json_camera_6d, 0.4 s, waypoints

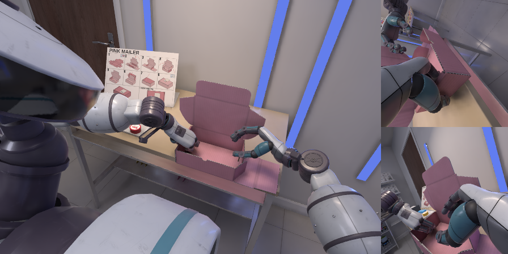R 170 66 805, -88 23 41, 4 -83 55, 46, tips 21 25 153, 30 91 155, 6 91 155. L -24 78 946, 4 33 94, -93 -33 15, 4, tips 22 -46 152, 29 -70 153, 6 -70 153. Base. Camera 1445, 4 -81 -58
{"right": {"position": [0.170, 0.066, 0.805], "rotation": [-0.472, -0.501, -0.725, 0.036, -0.833, 0.552], "gripper": 0.046, "thumb": [0.021, 0.025, 0.153], "index": [0.030, 0.091, 0.155], "middle": [0.006, 0.091, 0.155]}, "left": {"position": [-0.024, 0.078, 0.946], "rotation": [-0.362, 0.885, -0.295, -0.932, -0.330, 0.151], "gripper": 0.004, "thumb": [0.022, -0.046, 0.152], "index": [0.029, -0.070, 0.153], "middle": [0.006, -0.070, 0.153]}, "base": [0.000, 0.000, 0.000]}

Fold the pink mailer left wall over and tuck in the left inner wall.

{"right": {"position": [0.141, 0.051, 0.811], "rotation": [-0.628, -0.170, -0.759, -0.319, -0.833, 0.451], "gripper": 0.046, "thumb": [0.021, 0.025, 0.154], "index": [0.030, 0.091, 0.154], "middle": [0.006, 0.091, 0.155]}, "left": {"position": [-0.025, 0.079, 0.947], "rotation": [-0.363, 0.885, -0.292, -0.931, -0.332, 0.150], "gripper": 0.000, "thumb": [0.025, -0.068, 0.144], "index": [0.029, -0.057, 0.149], "middle": [0.007, -0.065, 0.151]}, "base": [0.000, 0.000, 0.000]}
